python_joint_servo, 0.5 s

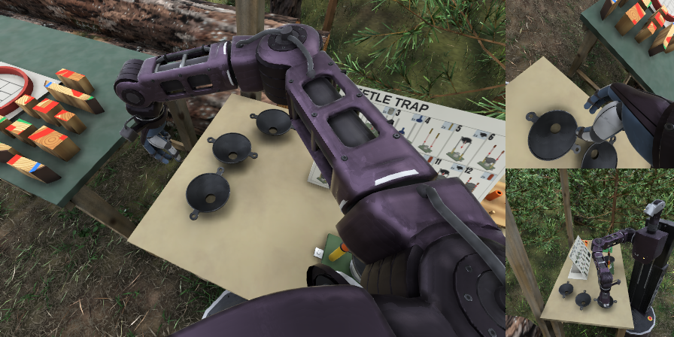R joints 91 11 -104 77 92 -71 22, 496 33 175, -36 -36 -86, 61 61 -51, 33, tips 13 17 105, 20 62 105, 5 62 105, -8 34 55, -18 33 50. Torso joints 666. Base. Camera 117 -28 634, 51 -20 -84, -37 -93 0
arm.servo_j([1.591, 0.185, -1.818, 1.348, 1.603, -1.236, 0.378])
arm.gripper.move(0.033)
arm.move_thumb(0.013, 0.017, 0.105)
arm.move_index(0.020, 0.062, 0.105)
arm.move_middle(0.005, 0.062, 0.105)
arm.move_ring(-0.008, 0.034, 0.055)
arm.move_little(-0.018, 0.033, 0.050)
torso.move(0.666)
base.move(0.000, 0.000, 0.000)

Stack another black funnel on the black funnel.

arm.servo_j([1.539, 0.173, -1.835, 1.317, 1.566, -1.200, 0.371])
arm.gripper.move(0.032)
arm.move_index(0.020, 0.061, 0.105)
